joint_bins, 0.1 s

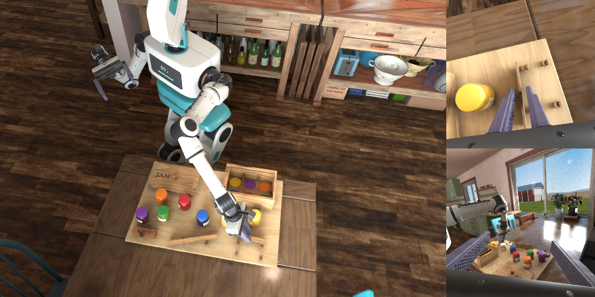R joints 10 24 18 144 -80 77 -6, 337 -89 376, 31 95 -7, 92 -31 -25, 128. L joints 99 14 124 77 50 40 49, 352 676 50, -18 36 -91, 89 45 0, 24. Torso joints 340. Base. Camera 849 941 1325, -47 -40 -79, -67 75 2

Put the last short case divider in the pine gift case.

128 128 128 128 128 128 128 255 128 128 128 128 128 128 128 0 128 128 128 128
